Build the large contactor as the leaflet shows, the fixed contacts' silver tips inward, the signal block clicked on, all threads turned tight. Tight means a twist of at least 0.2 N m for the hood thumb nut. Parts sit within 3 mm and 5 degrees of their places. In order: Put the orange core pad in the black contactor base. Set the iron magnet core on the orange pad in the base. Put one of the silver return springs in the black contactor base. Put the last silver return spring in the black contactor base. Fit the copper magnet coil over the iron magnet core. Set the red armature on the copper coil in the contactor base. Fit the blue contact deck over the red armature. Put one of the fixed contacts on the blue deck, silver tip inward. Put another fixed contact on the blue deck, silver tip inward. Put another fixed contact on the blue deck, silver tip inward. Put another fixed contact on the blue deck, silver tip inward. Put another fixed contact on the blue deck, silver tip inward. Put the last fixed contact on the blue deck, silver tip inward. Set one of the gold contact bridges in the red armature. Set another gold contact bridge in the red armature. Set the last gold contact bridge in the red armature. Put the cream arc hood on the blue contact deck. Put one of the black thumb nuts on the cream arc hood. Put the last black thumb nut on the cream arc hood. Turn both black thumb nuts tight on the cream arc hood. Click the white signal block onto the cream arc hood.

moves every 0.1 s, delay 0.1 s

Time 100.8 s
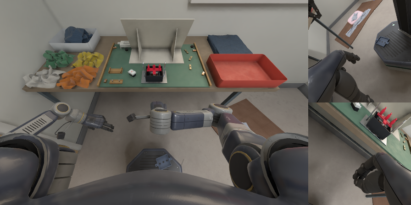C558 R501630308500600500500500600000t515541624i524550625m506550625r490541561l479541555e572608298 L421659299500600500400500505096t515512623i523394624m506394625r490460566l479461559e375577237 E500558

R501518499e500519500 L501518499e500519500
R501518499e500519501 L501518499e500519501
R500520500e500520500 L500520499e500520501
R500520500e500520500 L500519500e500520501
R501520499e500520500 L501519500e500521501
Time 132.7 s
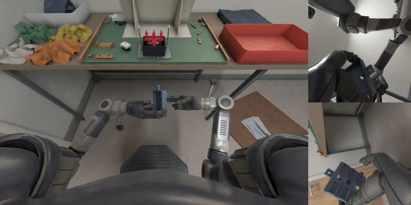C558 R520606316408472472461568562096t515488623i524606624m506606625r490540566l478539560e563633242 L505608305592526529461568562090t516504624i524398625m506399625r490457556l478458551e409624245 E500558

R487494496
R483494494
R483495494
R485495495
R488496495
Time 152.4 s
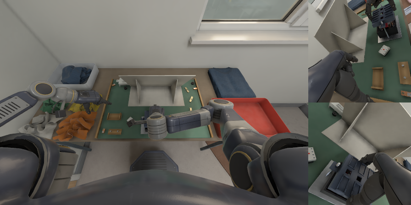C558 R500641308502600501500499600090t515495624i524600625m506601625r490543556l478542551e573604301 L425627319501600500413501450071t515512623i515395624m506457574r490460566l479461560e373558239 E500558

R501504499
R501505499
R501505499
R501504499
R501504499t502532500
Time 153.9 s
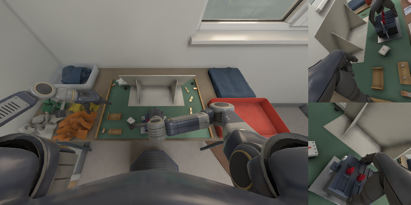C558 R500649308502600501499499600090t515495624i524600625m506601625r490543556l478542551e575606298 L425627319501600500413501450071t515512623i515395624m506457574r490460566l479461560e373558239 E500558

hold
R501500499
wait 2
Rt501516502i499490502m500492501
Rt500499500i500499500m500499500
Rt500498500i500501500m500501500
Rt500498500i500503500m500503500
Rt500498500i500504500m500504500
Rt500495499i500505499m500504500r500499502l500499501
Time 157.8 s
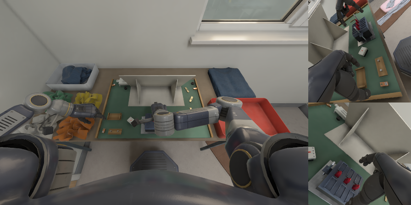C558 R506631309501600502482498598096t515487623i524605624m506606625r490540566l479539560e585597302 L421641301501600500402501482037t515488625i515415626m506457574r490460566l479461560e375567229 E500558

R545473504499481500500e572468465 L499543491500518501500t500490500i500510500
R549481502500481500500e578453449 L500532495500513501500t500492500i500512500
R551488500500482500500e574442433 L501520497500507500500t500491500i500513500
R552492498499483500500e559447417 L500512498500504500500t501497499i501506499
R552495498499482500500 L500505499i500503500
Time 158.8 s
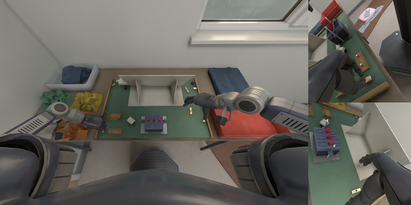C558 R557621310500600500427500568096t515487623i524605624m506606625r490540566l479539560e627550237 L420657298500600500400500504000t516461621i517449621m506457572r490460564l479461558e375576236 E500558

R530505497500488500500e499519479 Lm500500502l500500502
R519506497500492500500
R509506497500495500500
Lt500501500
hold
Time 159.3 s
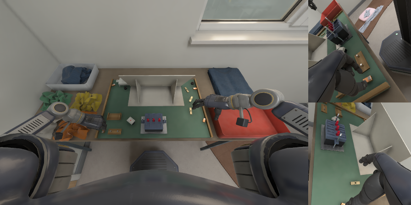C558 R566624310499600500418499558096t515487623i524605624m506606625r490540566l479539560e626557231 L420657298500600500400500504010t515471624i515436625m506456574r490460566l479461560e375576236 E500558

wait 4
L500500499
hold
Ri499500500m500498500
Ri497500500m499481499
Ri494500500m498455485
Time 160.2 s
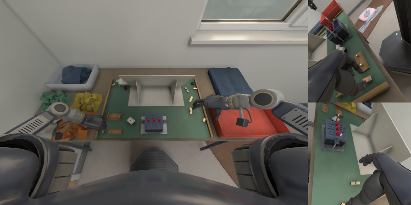C558 R566624309500600500418500557096t515487623i524605624m506605625r490540566l479539560e626557231 L420657298500600500400500504011t515472624i515435625m506456574r490460566l479461560e375576236 E500558

Ri493500500m499444462
Ri494500500m501458456
Rm501481468
hold
Rm501498493
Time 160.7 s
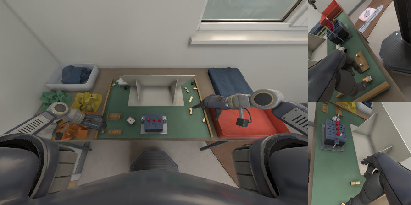C558 R566624309500600500418500557072t515487623i515605624m506544580r490540566l479539560e626557231 L420657298500600500400500504011t515472624i515435625m506456574r490460566l479461560e375576236 E500558

Rm501500495
hold
hold
hold
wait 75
L500505499
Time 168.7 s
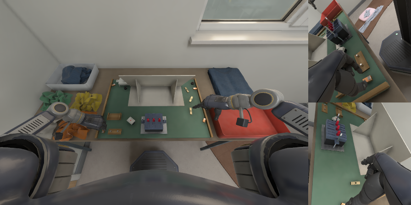C558 R566624309500600500418500557072t515487623i515605624m507543575r490540566l479539560e626557231 L420657298500600500400500504011t515472624i515435625m506456574r490460566l479461560e375576236 E500558

L500510499500499501500
L500513499
L499513500500500500500
L500510499
L500506499t500496500i500504500
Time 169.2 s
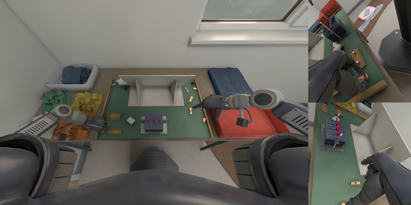C558 R566624309500600500418500557072t515487623i515605624m507543575r490540566l479539560e626557231 L420664298500600500400500503011t515472624i515435625m506456574r490460566l479461560e376580236 E500558

Lt500495500i500505500
L500500499t500495500i500505500
Lt500495500i501505500
Lt500496500i501505500
Lt500498499i500503499
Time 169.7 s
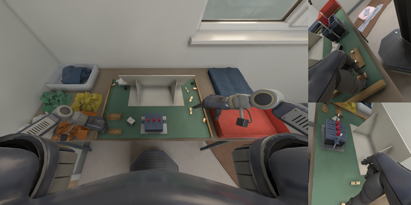C558 R566624309500600500418500557072t515487623i515605624m507543575r490540566l479539560e626557231 L420664298500600500400500503003t515467625i516441626m506457574r490460566l479461560e376580237 E500558

Lt501494498i501507498m500500498r500500498l500500498
Lt501493497i501507497m500500497r500500497l501500497
R502500500500501500500t500510502i500496501 L500499499t500491498i501508498m500500497e499497502
R508500502500506500500t500518502i500488502 L501493499t500492498m500500497r500500497l501499497e498493501
R515500504500512500500i500488501 L501485499m500500497r500500497e497489499
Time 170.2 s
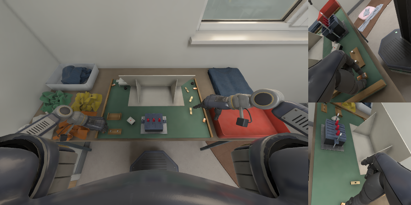C558 R568624310500600500420500561060t515496624i515598626m507543575r490540566l479539560e626556230 L420663298500600500400500503002t515466624i516442626m506456571r490460563l479461557e375579237 E500558

R522503506500519500500t500512500i500492499 L503474500500499500500m500500497l500500498
R527509507500524500500t500511500 L508463501m500500497r500500497l500500498
R526519507500528500500t500513500i500494499e498488496 L519455503500499500500
R523527506500530499500t500513500i500488500e500489504 L530453506500499500500m500500497r500499498l500499498
R515530504501528499500i500487500e501508504 L538461508500499500500
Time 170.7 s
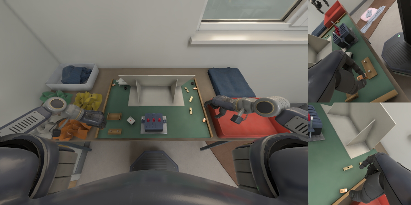C558 R581632314500600499457501590033t515516625i515585625m507543575r490540566l479539560e625552227 L428643300499600500400499502002t515466624i516442626m506456567r491460559l479460553e373568238 E500558

R509529503501525500500t500501500i500489500 L541471508500499500500
R506531502501526500500t500501500i500495500 L545478509500499500500t501492498m500499498r499499499l500499499e498489532
R505535500500530500500e489569488 L553483510500498499500e502491543
R504533500500529499500t500507499i500494499m500500497r500500498l500500498e488555497 L558487511500498499500e506495553
R502528501501524499500t500501500i500498500m499500500r500499500l500500499e490539504 L559492512e513496559
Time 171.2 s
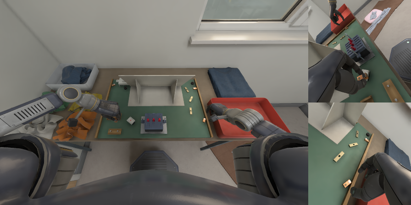C558 R584650315499600500507501600023t515521625i515573625m507543574r490540566l479539559e622579223 L455631306499600499400499499003t515466624i516442626m506455564r490458558l478459552e374562259 E500558

R500521501501517499500i499500500r500500501l500499500e493525506 L560496513501498500500e519496564
R499514500500509500500i500502500r500500501l500500501e496513506 L561499512e527497565
R500508499500504500500i500501500e499505504 L560503512500498499500e535499563
R500503498 L559509512e540502558
L550516510
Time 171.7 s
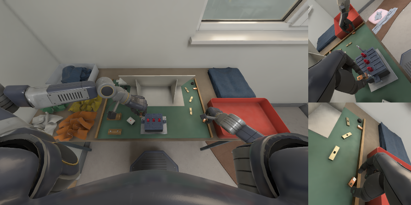C558 R584657315500600500525500597023t515520625i515573625m506543574r490540566l479539560e619586225 L489632312499600499400499497003t515466624i516442626m506455564r490458558l478459552e391561294 E500558

R500499499 L535523507501499500500
L519524504
L506519501501499499500
L499512500
hold
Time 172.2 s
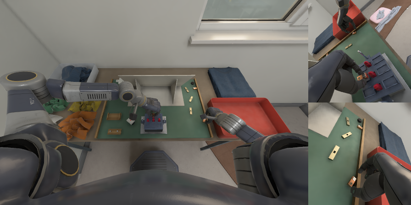C558 R584657315500600500525500597023t515520625i515573625m506543574r490540566l479539560e619586225 L499642314500600500400500496003t515466624i516442626m506455564r490458558l478459552e400567303 E500558

hold
hold
hold
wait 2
L498500499
hold
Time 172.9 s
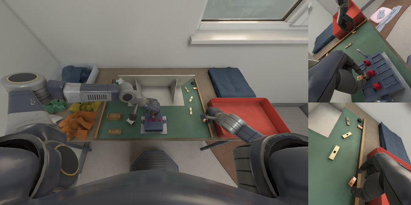C558 R584657315500600500525500597023t515520625i515573625m506543574r490540566l479539560e620586225 L499642315500600500400500496003t515466624i516442626m506455564r490458558l478459552e400568302 E500558

hold
hold
L500500500500500499500
L500502500500500495500e494506494
L500503501501500495500e493508493
L500503501
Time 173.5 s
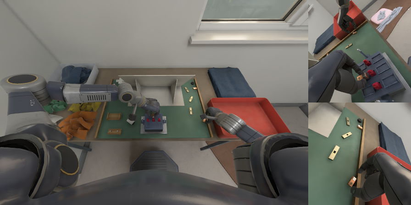C558 R584657315500600500525500597023t515520625i515573625m506543574r490540566l479539560e619586225 L499643315504600500400504496003t515466624i516442626m506455564r490458558l478459552e398570300 E500558

L501503501500500499500
L501503500t502493498i501508497r500499499
L501502500
L500502499
hold
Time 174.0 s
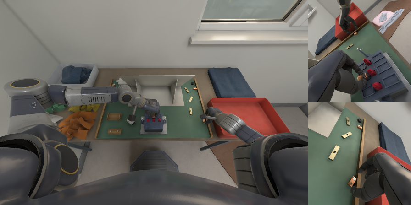C558 R584657315500600500525500597023t515520625i515573625m506543574r490540566l479539560e619586225 L500645316506600500400506496003t516467625i516442625m506455564r490458557l478459552e399572300 E500558

hold
R499505499500501500500e500502504 L499501499t501494498i501505498
R498511500500502500500e500505506 Lt500498500i500502500
R498512500e500505506 L499500499t500501500i500499500
R500511499e500502506 Lt500502500i500498500
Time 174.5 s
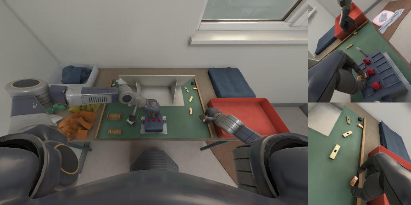C558 R584660316500600500526500597023t515520625i515573625m506543574r490540566l479539560e619588226 L500645316506600500400506496004t516467625i516441626m506455564r490458557l478459552e398572300 E500558

R500508499e502498506 Lt500504500i500497500
R500505499e503496506 Lt500504500i499496500
hold
R500500499 Lt500504500
hold
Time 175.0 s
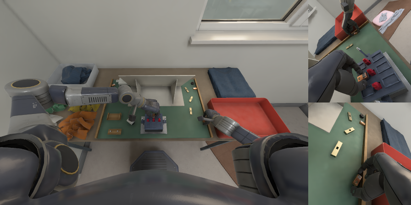C558 R584664316500600500526500596023t515520625i515573625m506543574r490540566l479539560e620587228 L499645316505600500400505496009t516470624i515437626m507455564r490458557l478459552e398572300 E500558

Rt500506500i500496500
hold
Rt500506500i500495500
Rt500505500i500495500 L499500499t501502501
Rt500505500
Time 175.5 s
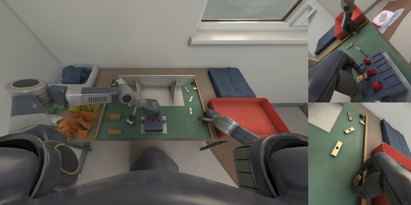C558 R584664316500600500526500596015t515526625i516569625m506543574r490540566l479539560e620587228 L499645316505600500400505496011t516472624i515437626m507455564r490458557l478459552e398572300 E500558

Rt500501500i499500500
Rt500504499i500496499m500500499r500500499l500500499
Rt501507498i501492498m501500497r500500497l501500497
R498497499500501500500 L499496499t501503500
R496493499500502500500t501508498i501492498m500500497r500500497e503496506 L499488499
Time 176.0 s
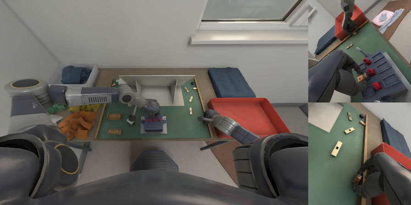C558 R584664315500600500527500596012t515528625i515568625m506543573r490540564l479539558e620587228 L499645316505600500400505496011t516472625i515437626m507455564r490458557l478459552e398572300 E500558

R489490499500504500500m500500497r500500497l500500498e504497511 L498479499500498500500t500501500m500500501r500500501l500500501
R480490498500506500500t500507498m500500497l500500498e499508514 L496472499500496500500t499497500i500499500m500499503r500501504l500500503
R470493497500508500500m500500497r500500497l500500498e491525515 L487467498500493501500m500501507l501502505e487473491
R463496497500510499500m500500497r500501497l501501498e484538518 L473465496500490501500m500500505r500500504l501502504e477469478
R459497496500512499500e478544522 L461468495500489501500r500499503l500501502e468473464
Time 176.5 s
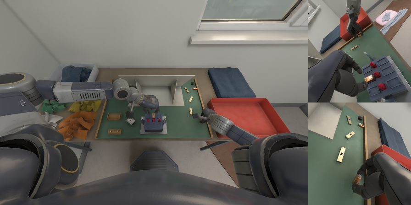C558 R574660315500600500537500593012t515528624i516567625m506543568r490540560l479539555e617596235 L495631315504600501401504487011t516471625i515436626m507456569r490459561l479460556e391559295 E500558

R458498496500512500500m500500497l500501498 L453476494500489501500t499499500m500500502r500500502l500500502e465482453
R459500496500512500500 L449484494500489501500r500500502l500500502e469487447
R460502497500512500500m500501498r500501499l500501499 L448489494499489501500m500500502e471491441
R464504497500510500500 L447494494499489501500m500500502r500501501l500500501e478496439
R471506497500509499500 L447497494499488501500r500501501l500500501e485500439
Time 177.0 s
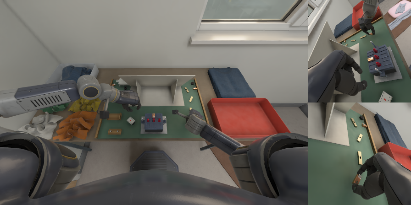C558 R551660314499600500557500582012t515528624i516567625m506544564r490541558l479541552e599618247 L468621313503600501406503466010t515470625i515436626m507456572r490458564l478460558e375553264 E500558

R480507497500506499500 L447499494499488502500e490501440
R491508498500503500500 L447500494500489502500m499501501r500501501e496503442
R498507499 L452502495500490501500e501505451
L461504496499491501500e503504465
L473506497499494501500e502503477
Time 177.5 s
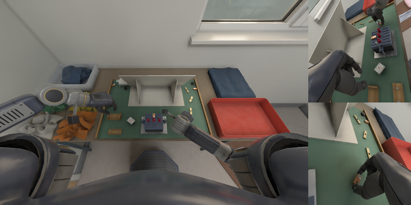C558 R544664313500600500564500577013t515528624i516567625m506544564r490542558l479541552e592623249 L440621311501600501415501447009t515470625i515436626m506457574r490460566l478460559e373555235 E500558

L484507498500496501500
Rt502508499r499501499 L493506498
hold
hold
L500499499
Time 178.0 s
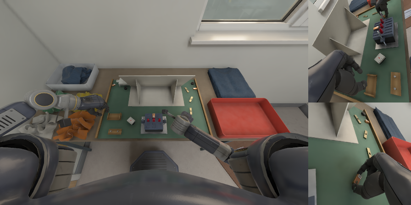C558 R544664313500600500564500577013t515528625i515567625m506544564r490542557l479541552e592623249 L434624310500600500418500443009t515470625i515436626m506457574r490460566l478460559e374556231 E500558

hold
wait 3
L502499499
hold
hold
hold
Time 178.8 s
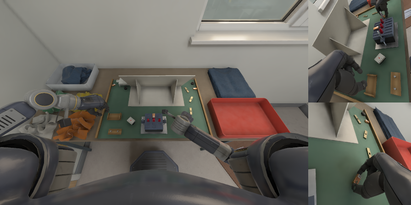C558 R544664313500600500564500577013t516528625i515567625m506544564r490542557l479541552e592623249 L434624310500600500418500443009t515470625i515436626m506457574r490460566l478460559e374556231 E500558

Rt500504499i500496499
Rt499500500i500499500
Rt500498500i500502500
Rt500497500i500503500
Rt500496500i500504500
Rt500496500r500500501
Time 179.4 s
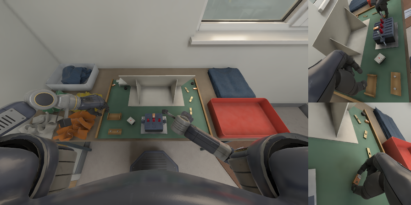C558 R544664313500600500564500577017t515525625i515571625m506544564r490542557l479541552e592623249 L434624310500600500418500443009t515470625i515436626m506457574r490460566l478460559e374556231 E500558

Rt500496500i500501500m500499505r500500502l500500502
R501500499m500500506r501497504l500500503
R501496499m500500506r500498506l500500503
R500489499m500500505l501498505
R500482499500496500500t500500499m500500504r500501503l501498503
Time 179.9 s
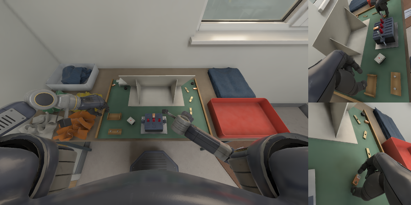C558 R544662313500600500564500577021t515521625i515572625m506544571r490540563l478541556e592623249 L434624310500600500418500443009t515470625i515436626m506457574r490460566l478460559e374556231 E500558

R500477499500488500500r500500502l500498503
R501470499500481500500m500500502r500500502
R501463499500475500500
R501458499500471500500
R500457499500470500500l501500501
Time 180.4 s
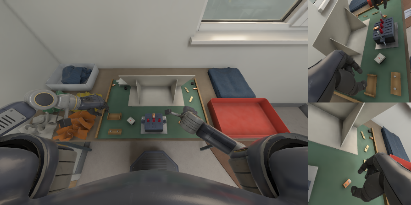C558 R544644313500600500530500596021t515521624i515572625m507543574r490540566l478539559e603614251 L434624310500600500418500443009t515470625i515436626m506457574r490460566l478460559e374556231 E500558

R500461499500473501500
R501468499500478501500
R501476499500483500500
R501485499500489500500
R501492499500494500500
